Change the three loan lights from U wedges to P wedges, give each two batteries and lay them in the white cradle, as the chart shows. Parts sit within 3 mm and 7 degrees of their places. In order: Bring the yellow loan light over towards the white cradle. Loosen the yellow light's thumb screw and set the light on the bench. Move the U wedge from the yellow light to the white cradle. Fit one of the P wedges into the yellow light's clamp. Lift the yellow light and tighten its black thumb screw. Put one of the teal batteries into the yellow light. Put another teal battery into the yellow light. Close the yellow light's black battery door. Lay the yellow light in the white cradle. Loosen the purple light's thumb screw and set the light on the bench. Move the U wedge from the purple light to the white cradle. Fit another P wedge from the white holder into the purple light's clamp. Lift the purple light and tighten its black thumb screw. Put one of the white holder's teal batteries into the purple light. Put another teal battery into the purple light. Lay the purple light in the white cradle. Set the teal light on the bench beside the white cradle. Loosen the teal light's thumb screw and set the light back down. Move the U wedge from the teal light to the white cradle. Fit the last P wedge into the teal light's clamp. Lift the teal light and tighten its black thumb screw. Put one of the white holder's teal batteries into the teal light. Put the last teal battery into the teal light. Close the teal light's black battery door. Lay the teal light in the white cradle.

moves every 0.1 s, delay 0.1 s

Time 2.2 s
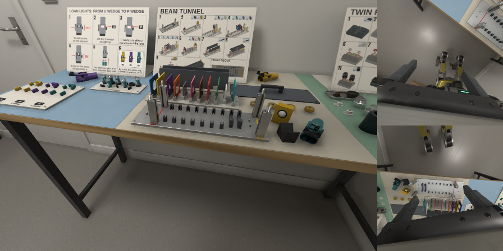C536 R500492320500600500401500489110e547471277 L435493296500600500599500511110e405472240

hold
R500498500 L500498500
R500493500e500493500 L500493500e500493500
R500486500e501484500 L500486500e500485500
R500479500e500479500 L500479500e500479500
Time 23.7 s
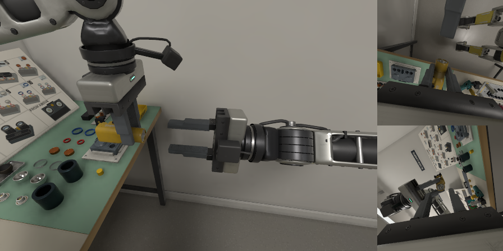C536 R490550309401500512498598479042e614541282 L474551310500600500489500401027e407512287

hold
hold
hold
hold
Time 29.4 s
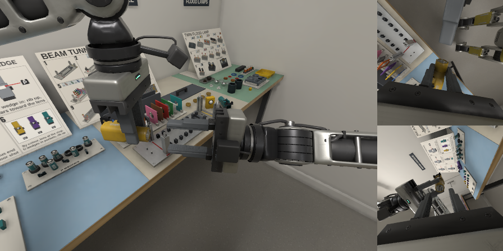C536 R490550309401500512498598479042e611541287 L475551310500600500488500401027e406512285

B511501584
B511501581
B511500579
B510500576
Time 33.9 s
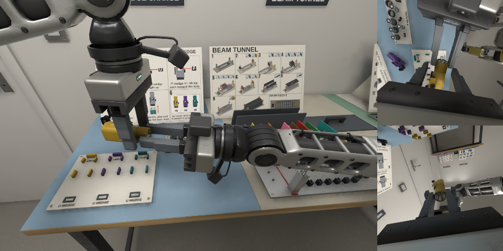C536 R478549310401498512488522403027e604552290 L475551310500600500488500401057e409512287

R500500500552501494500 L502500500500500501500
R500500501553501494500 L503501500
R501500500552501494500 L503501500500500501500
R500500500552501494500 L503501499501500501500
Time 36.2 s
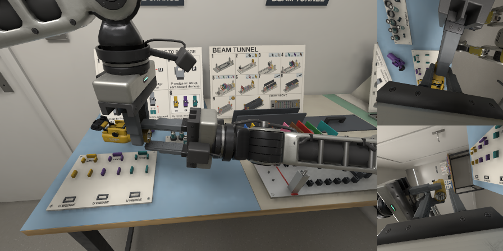C536 R480550310401498512498600500042e607549288 L477551310498600500488500401028e411511288

R533502496492499500500
R527504498486497500518 L500500501500496500500
R517505500480496500500 L500501503500487500500
R509506501477495500500 L501503505501477500500
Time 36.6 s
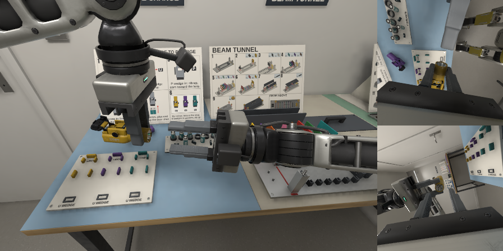C536 R493551309400500510498599485060e615540280 L477551311498600500493500400028e411511288

R507506500477495500500 L501504507501468500500
R507505500477495500500 L501505509500462499500
R507505500477495500500 L502505510500459499500e502495499
R506506500477495500500 L502505509500459500500e503493499
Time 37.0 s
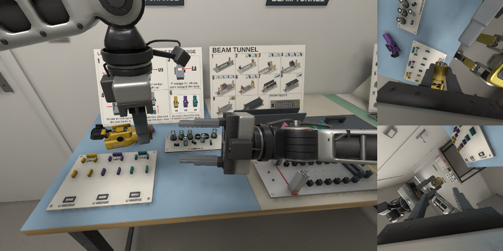C536 R496553309400501503500590456060e615535280 L477553313499600500533500406028e412511289

R506506500477495500500 L502504509501459500500e503494499
R504505500477495500500 L501505509501459500500e503496500
R500504500478495500500 L501505509501458500500e503496500
R491503499483497500500 L501504509500459499500e503496500
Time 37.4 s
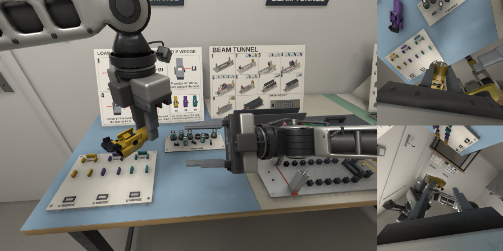C536 R498555309400501495504570428060e614531282 L478555317499600500581501442028e413508288

R480502498491499500500 L501504509500461499500
R474501497 L501504508500467500500
R475500498 L501503505501476500500
R483500499 L501502503501485500500
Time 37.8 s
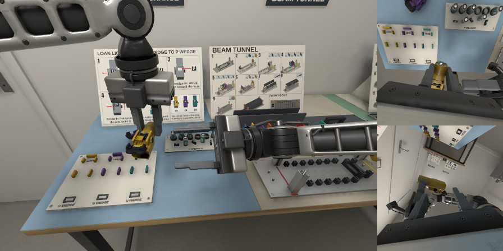C536 R490556308400500492506557418060e608533289 L479557321500600500600500499028e415507289

R492500499
hold
hold
hold
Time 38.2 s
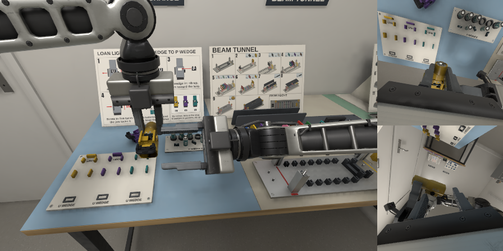C536 R486556308400500493506557418060e607534291 L479558322500600500600500508028e415507289

hold
R496507503501499500500
R492512506501498500500
R492511503
R496504496
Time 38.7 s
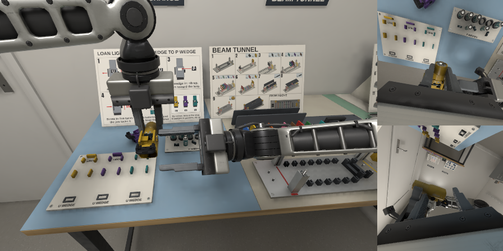C536 R484560309400500491508558419060e604536293 L479558322500600500600500508028e415507288

R500492489
R501482485
R501481489501499501500 L499500502500499500500
R501491499
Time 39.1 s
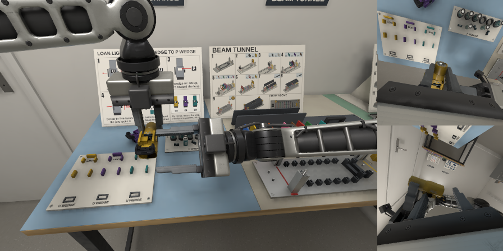C536 R484555305400500491507558419060e606534292 L479558321500600500600500508028e415507289

R501507510
R499519514e493504507
R498517508
R498507498
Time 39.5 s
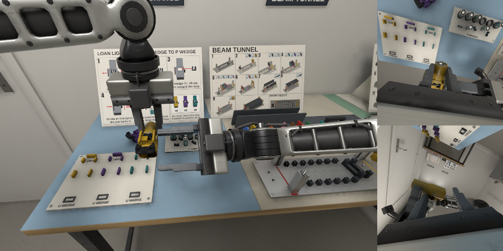C536 R484559309400499491507558419060e604535293 L479558322500600500600500508028e415507289

R500492489
R501482485
R501481489
R502492500 L500499501
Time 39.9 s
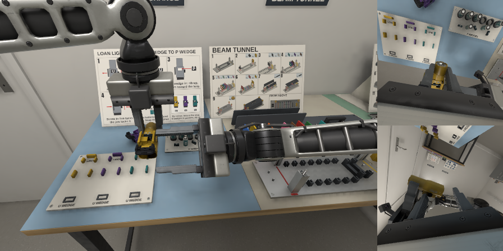C536 R484555305400499491507558419061e605535292 L479558321500600500600500507028e415507289

R501507510
R499518514
R498517508
R498507498
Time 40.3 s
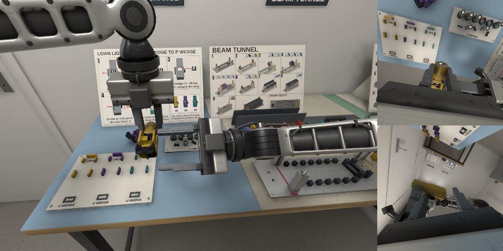C536 R484560309400499491507558419060e604536293 L479558322500600500600500508028e415507288

R500492489
R501481485
R501481489
R501492500
